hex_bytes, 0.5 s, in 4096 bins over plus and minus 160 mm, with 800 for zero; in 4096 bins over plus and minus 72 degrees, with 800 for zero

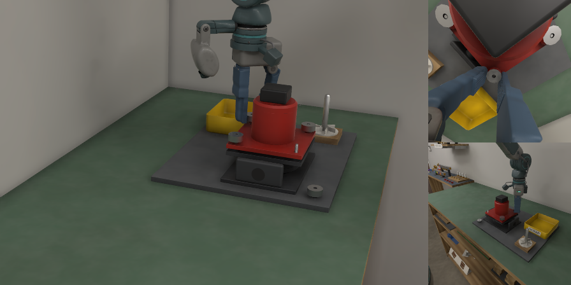R 74 399 1188, 0 100 0, -95 0 -32, 25. Camera 488, 1 36 93, 100 -4 0

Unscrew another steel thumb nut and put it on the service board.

8A68207FC8007FD2709AF
